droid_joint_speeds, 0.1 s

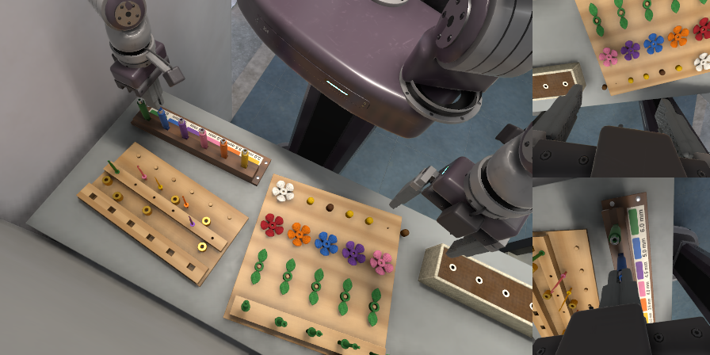R joints 6 8 61 98 1 14 64, 336 -217 133, -1 0 -100, -94 -33 1, 4. L joints 40 5 15 148 -2 12 -38, 208 313 246, 0 1 -100, 0 -100 -1, 94. Torso joints 809. Base. Camera 499 199 663, -36 -23 -91, -70 71 10

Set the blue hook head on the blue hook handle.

[0.00, 0.00, 0.00, 0.00, 0.00, 0.00, 0.00, 0.81, 0.00, 0.00, 0.00, 0.00, 0.00, 0.00, 0.00, 0.00, 0.000, 0.000, 0.000, 0.00]
